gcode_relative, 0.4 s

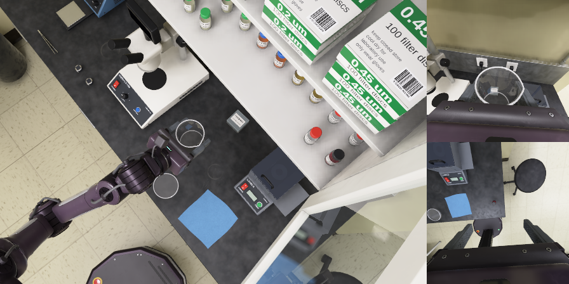R 540 -225 367, 0 0 -100, 0 -100 0, 110. L 627 224 400, 89 8 -45, 9 -100 0, 72. Camera 489 -17 1400, 16 18 -97, 77 -64 0

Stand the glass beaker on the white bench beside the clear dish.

T1 G91 G1 X0.1 Y0.0 Z0.0
T2 G91 G1 X-6.7 Y7.1 Z-96.2 A0.0 B0.0 C-1.1 S65.9
